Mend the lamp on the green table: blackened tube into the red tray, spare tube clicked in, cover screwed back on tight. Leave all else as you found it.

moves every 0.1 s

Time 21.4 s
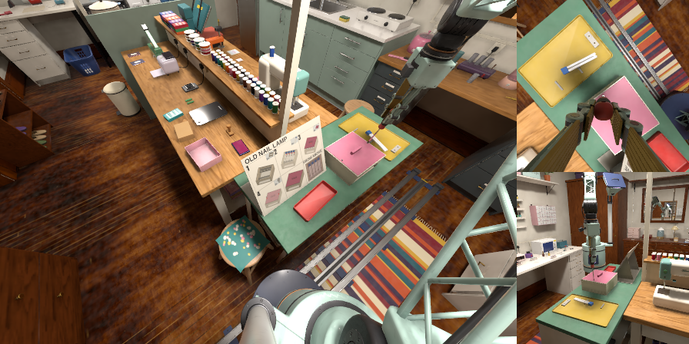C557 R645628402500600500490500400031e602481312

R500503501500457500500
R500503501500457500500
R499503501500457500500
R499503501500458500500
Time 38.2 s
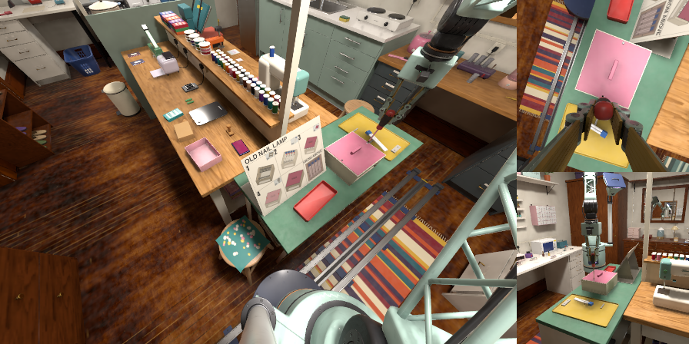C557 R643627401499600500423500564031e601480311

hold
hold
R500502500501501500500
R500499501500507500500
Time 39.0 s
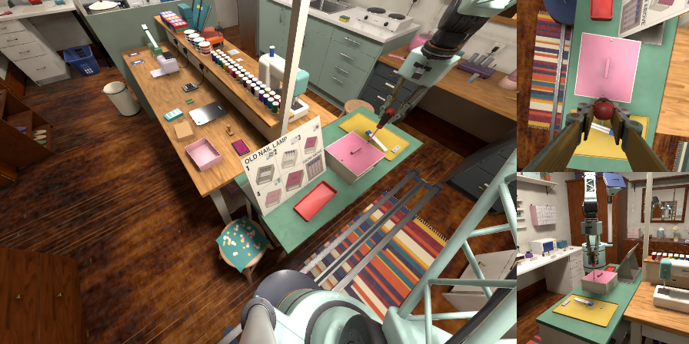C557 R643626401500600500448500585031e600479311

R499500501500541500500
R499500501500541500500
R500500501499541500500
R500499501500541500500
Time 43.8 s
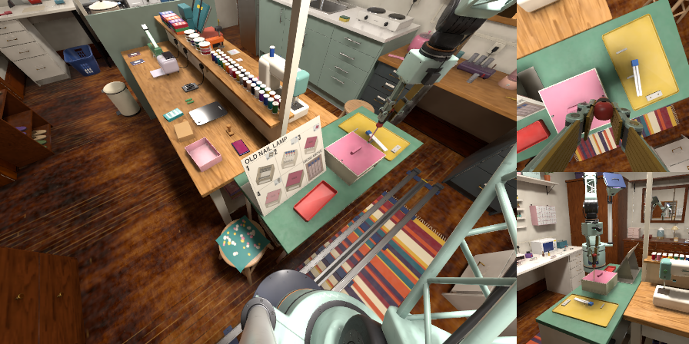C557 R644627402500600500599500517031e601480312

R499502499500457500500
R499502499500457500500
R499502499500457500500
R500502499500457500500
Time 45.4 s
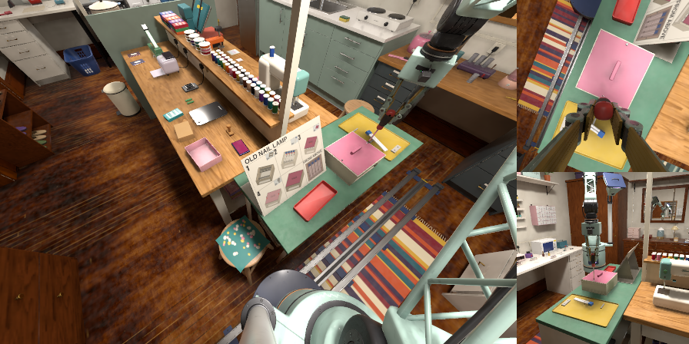C557 R644627401500600499421500562031e601480311

R500502500
hold
hold
R500500500501504500500
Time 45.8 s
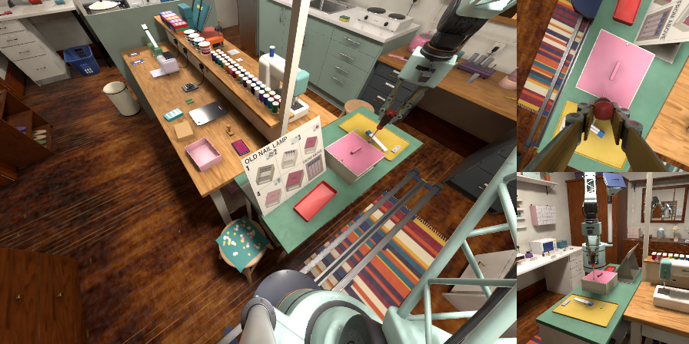C557 R644627401500600499421500562031e601480311

R500497500501511500500
R500496501501521500500
R499496501500532500500
R499499500500539500500
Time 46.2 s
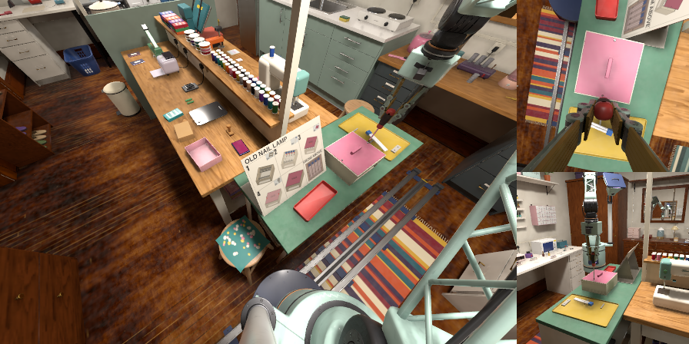C557 R643626401500600500442500582031e601479310

R499500501500541500500
R499500501500541500500
R499499501500541500500
R500500501500541500500
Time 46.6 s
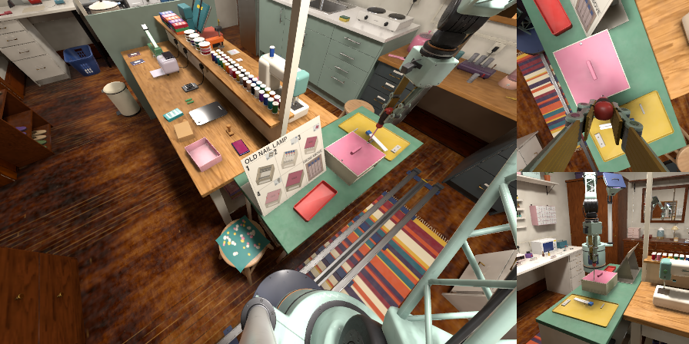C557 R643626401500600500499500600031e600479311

R500500501500541500500
R500500501500541500500
R500499501500541500500
R501499501500542500500
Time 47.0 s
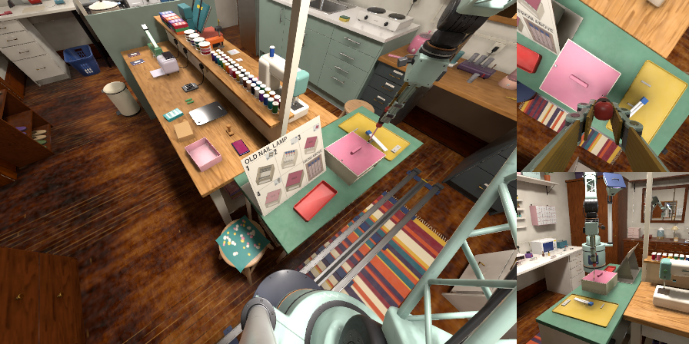C557 R643626402500600500556500583031e600479311

R501500502500541500500
R501500501500541500500
R500500501500541500500
R501500501500541500500
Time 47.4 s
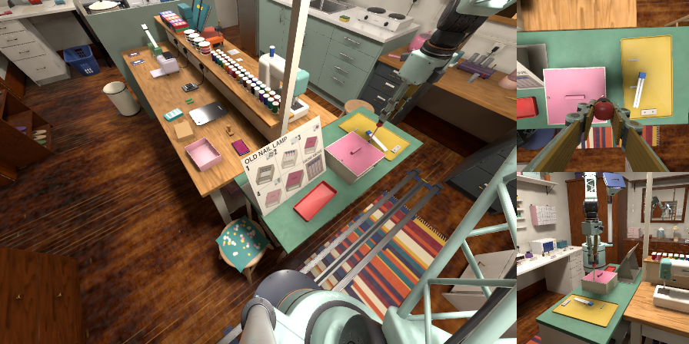C557 R643626402500600500593500536031e600480311

R501500501500541500500
R501500500500541500500
R501500500500541500500
R501500500500541500500
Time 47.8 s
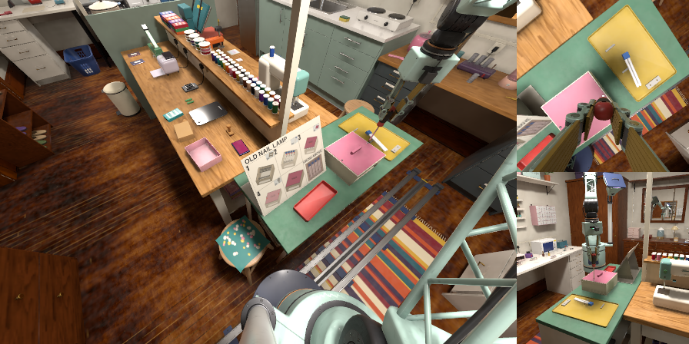C557 R644626403500600500597500476031e601480311

R501500500500541500500
R501499499500541500500
R501499499500541500500
R501500499500541500500
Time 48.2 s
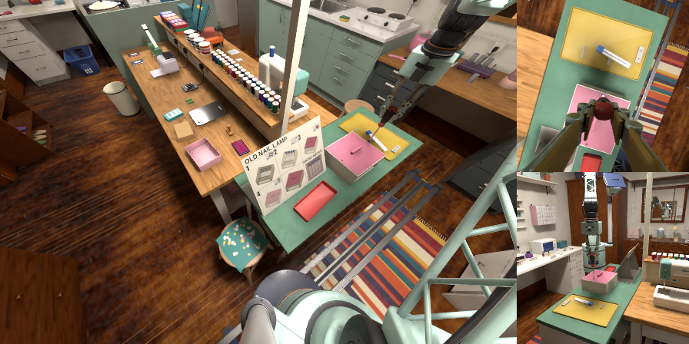C557 R644626402500600500566500425031e601480311

R501500499500541500500
R501500499500542500500
R501500499500541500500
R501500499500541500500
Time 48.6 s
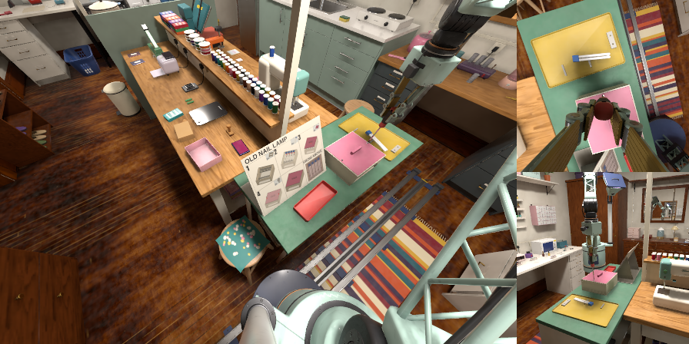C557 R645626402500600500512500401031e601480311

R500500499500541500500
R500499499500541500500
R500499499500541500500
R500500499500541500500
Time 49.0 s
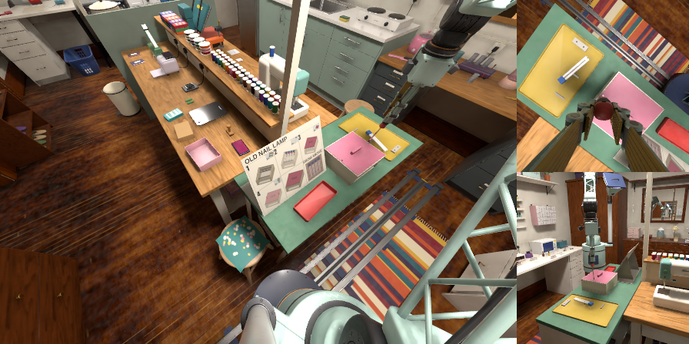C557 R645626401500600500453500412031e601480311

R499502499500534500500
R499505499500518500500
R500505500500497500500
R500503501500476500500
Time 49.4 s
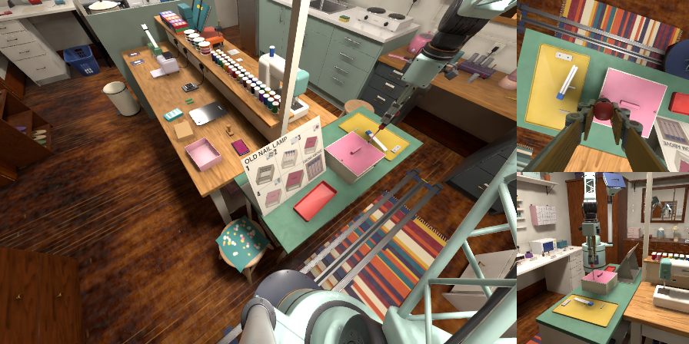C557 R645627401500600500431500428031e601480311

R500502502500463500500
R500502501500457500500
R500502501500456500500
R500502501500457501500
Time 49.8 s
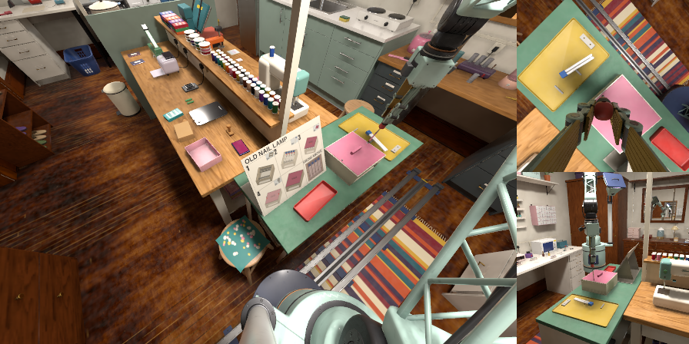C557 R645627402500600500481500402031e601480312

R500502502500457501500
R500502501500457500500
R499502501500457500500
R499502501501457500500
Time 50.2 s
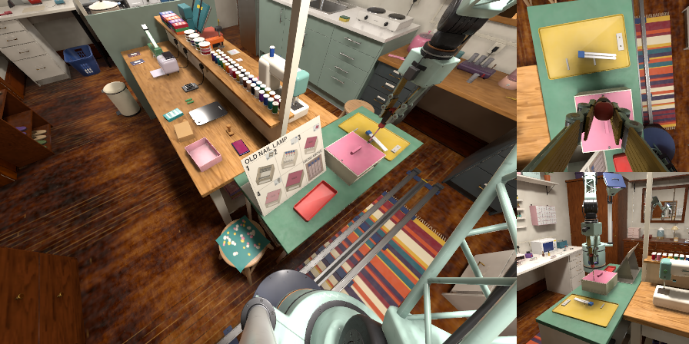C557 R645627402500600500542500409031e601481312

R499502501500457500500
R499502501500456500500
R499502500500456500500
R499502500500457501500
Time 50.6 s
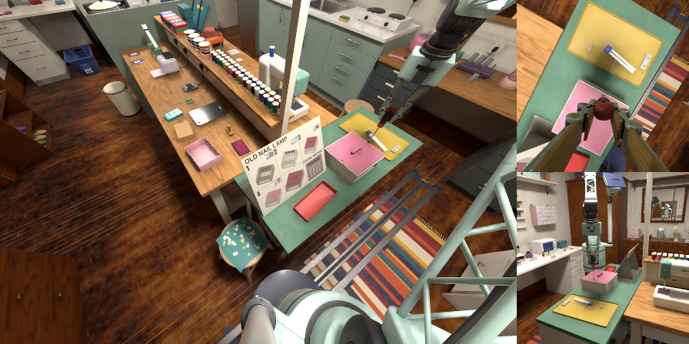C557 R644627402500600500587499451031e601481312

R499502500500457501500
R499502500500457500500
R498502500500457500500
R499502499500457500500
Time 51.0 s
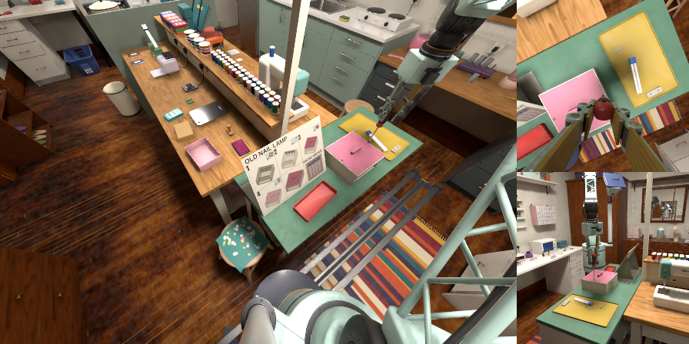C557 R644627402500600500599500510031e601480312

R499502499500457501500
R499502499500457501500
R499502499500457500500
R499502499500456500500
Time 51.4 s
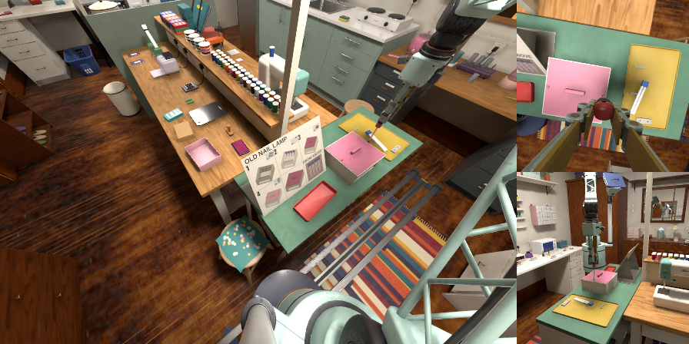C557 R643627402500600500575500566031e600480311

R500502499500456500500
R500502499500457501500
R500502499500457500500
R500502499500457500500
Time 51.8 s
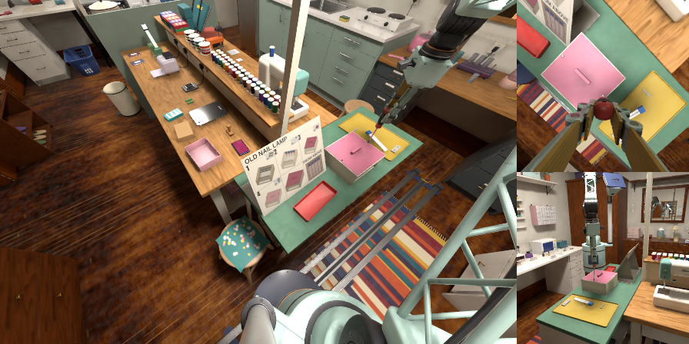C557 R643627402500600500522500598031e600480311

R501502499500457500500
R501502499500457500500
R501502499500457500500
R501502499500457500500
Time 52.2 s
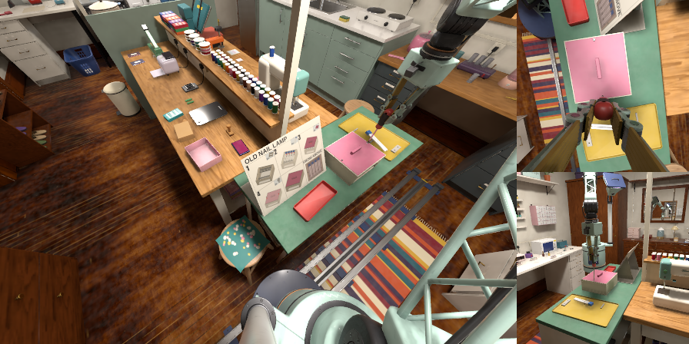C557 R643627401500600500461500592031e601480311

R501502499500457500500
R501502499501462500500
R501502500500477500500
hold
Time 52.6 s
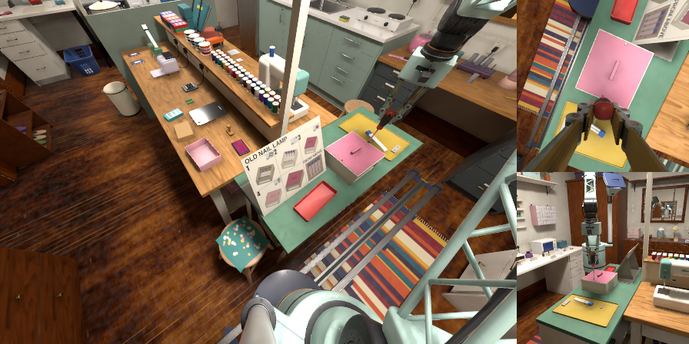C557 R644627401500600500422500562031e601480311

hold
hold
R500499500501507500500
R500496500500515500500
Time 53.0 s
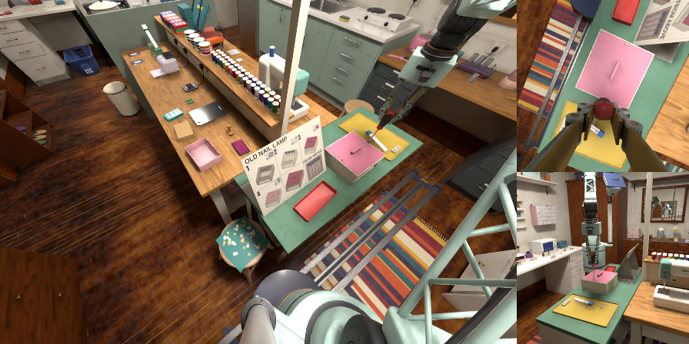C557 R643627401500600500423500564031e601480311

R500496501500526499500
R499497501500535499500
R499500501500541500500
R499500501500542500500
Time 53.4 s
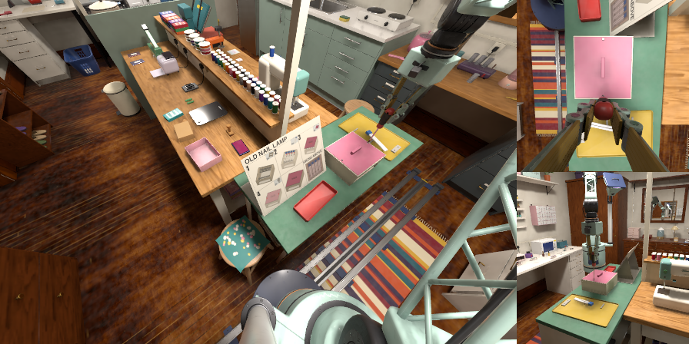C557 R643626401500600500461500592031e600479311

R500500501500541500500
R499499501500541500500
R500499501500541500500
R500499501500541500500
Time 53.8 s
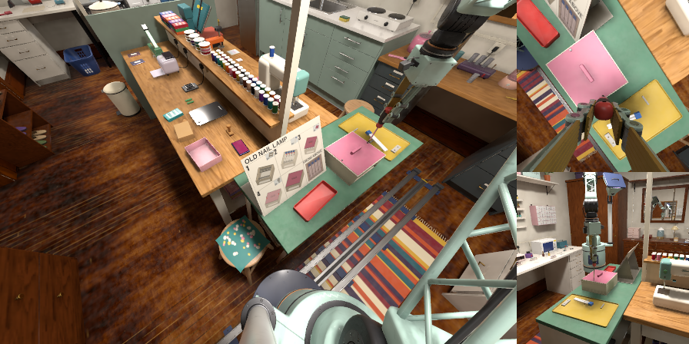C557 R643626402500600500521500598031e600479311

R500500501500541500500
R500500501500541500500
R500500501500541500500
R501500501500541500500
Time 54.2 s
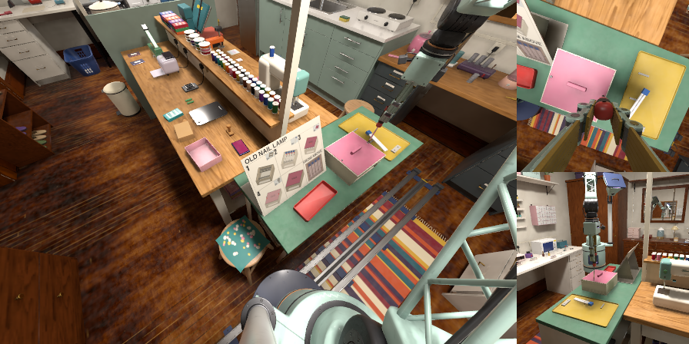C557 R643626402500600500573500569031e600480311

R501500501500541500500
R501500501500542500500
R501500501500543500500
R501500501500542500500
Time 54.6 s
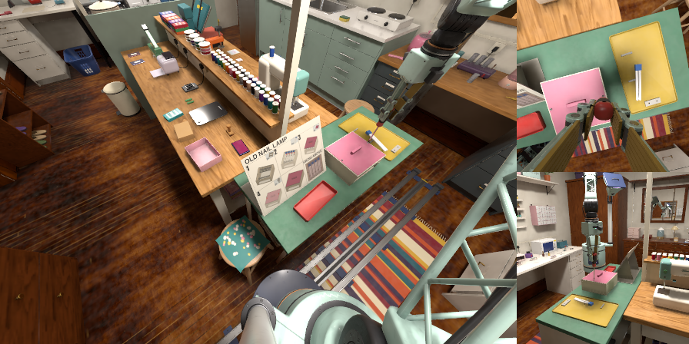C557 R643626402500600500599500514031e601480311

R501500500500541500500
R501500500500541500500
R501499500500542500500
R501499500500542500500
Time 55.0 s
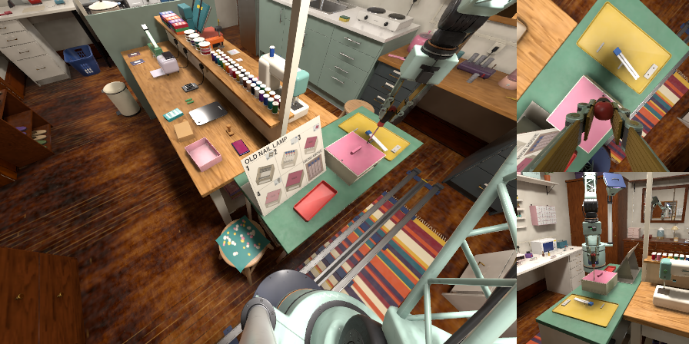C557 R644626403500600500589500455031e601480311

R501500499500541500500
R501500499500541500500
R501500499500541500500
R501500499500541500500
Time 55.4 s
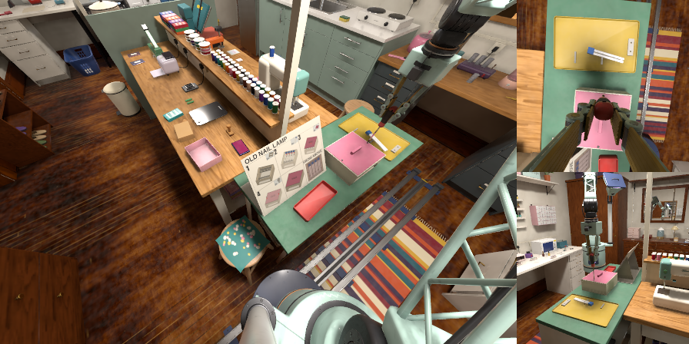C557 R644626402500600500548500412031e601480311

R501500499500541500500
R501499499500541500500
R500499499500541500500
R500500499500541500500
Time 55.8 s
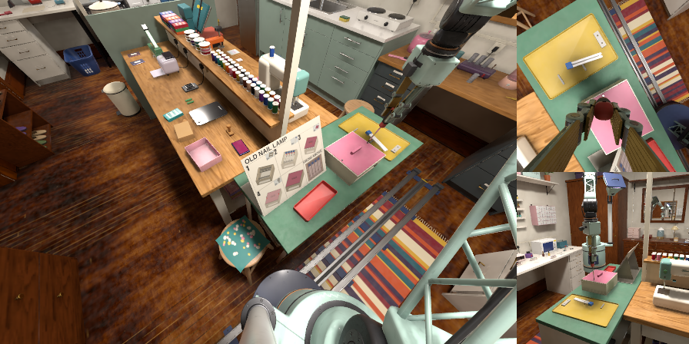C557 R645626402500600500489500401031e601480311

R500500499500541500500
R500500499500541500500
R500500499500540500500
R500503499500526500500
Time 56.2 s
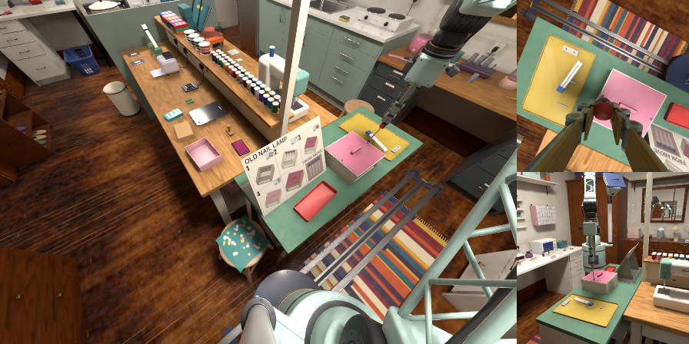C557 R645626401500600500435500424031e601480311

R500505500500508500500
R500505501500486500500
R500503502500468500500
R500502501500459500500
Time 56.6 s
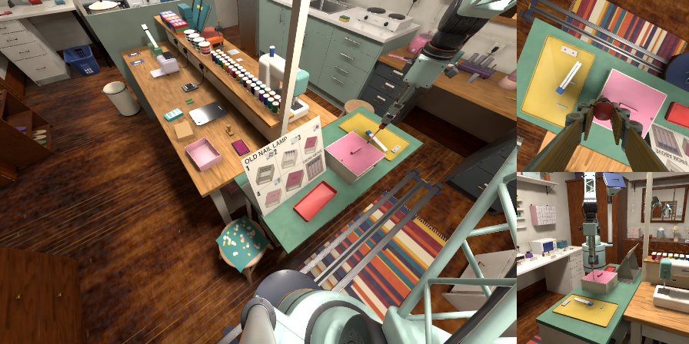C557 R645627401500600499445500416031e601480312

R500502501501457500500
R500503501501457500500
R500503501500457500500
R499502502500457500500
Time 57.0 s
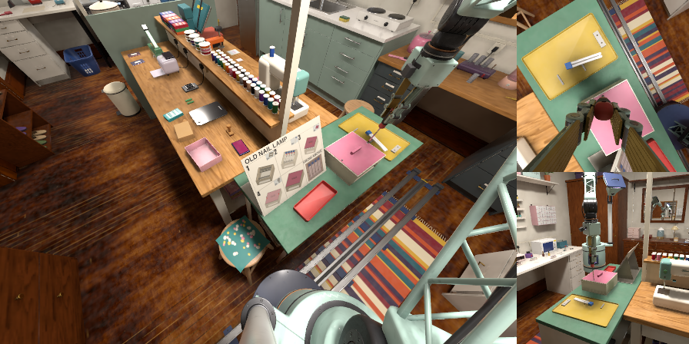C557 R645627402500600500504500400031e601480312

R499502501500457500500
R499502501500457500500
R499503501500457501500
R499503501500457501500
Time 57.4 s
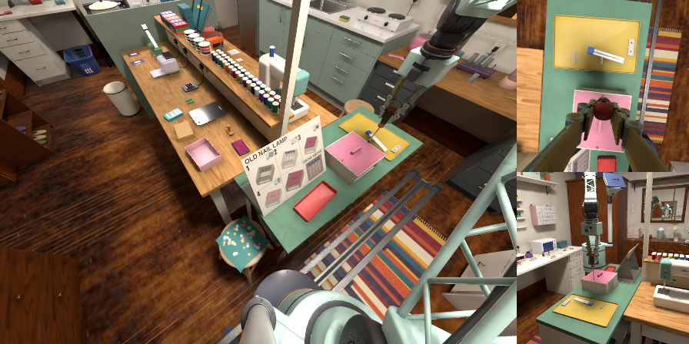C557 R644627402500600499561499421031e601481312

R499503500501457500500
R498503500501456500500
R498503500500456500500
R498503500500457500500
